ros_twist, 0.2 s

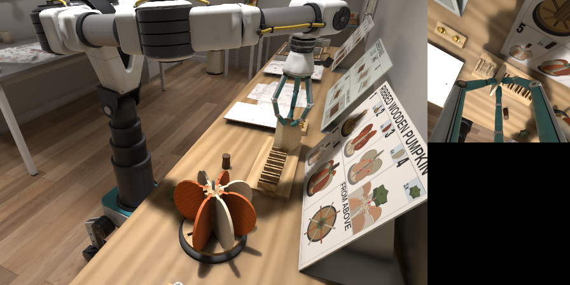R 614 60 926, 0 0 -100, 11 -99 0, 13, tips 0 -12 200, 12 7 199, -11 6 200. Camera 757 -675 1303, -40 75 -53, 88 48 1

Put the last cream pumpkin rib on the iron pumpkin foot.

twist: {linear: {x: -0.003, y: 0.003, z: -0.002}, angular: {x: 0.00, y: 0.00, z: 0.00}}
gripper: {position: 0.003}
thumb: {thumb_x: 0.000, thumb_y: 0.023, thumb_z: 0.000}
index: {index_x: -0.016, index_y: -0.009, index_z: 0.000}
middle: {middle_x: 0.021, middle_y: -0.012, middle_z: 0.000}
